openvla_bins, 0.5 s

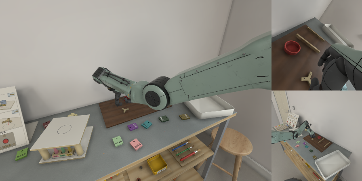R -65 91 792, 5 89 46, 91 -23 35, 24, tips 22 26 129, 22 87 130, 8 52 90, -14 48 80. Base. Camera 500, -5 -89 -46

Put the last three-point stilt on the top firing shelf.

130 153 140 128 128 128 55 128 128 128 128 128 128 128 128 128 128 128 128 128 128 128
